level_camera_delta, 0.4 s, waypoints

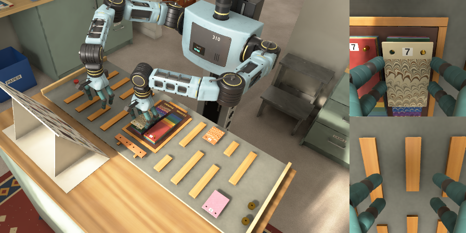R -258 770 836, 0 100 0, -78 0 63, 62, tips 18 -39 131, 19 39 131, -19 39 131, -19 -39 131. L -77 803 767, 0 100 0, -78 0 63, 53, tips 19 34 131, 19 -35 131, -19 -35 131, -19 34 131. Base. Camera 862, 5 71 70, 100 -6 0

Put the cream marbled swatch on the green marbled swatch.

R500500500500500500501t500500500i500500500m500500500r500500500 L500508500500499500485t500493499i500512499m500512499r500489499 B500500500
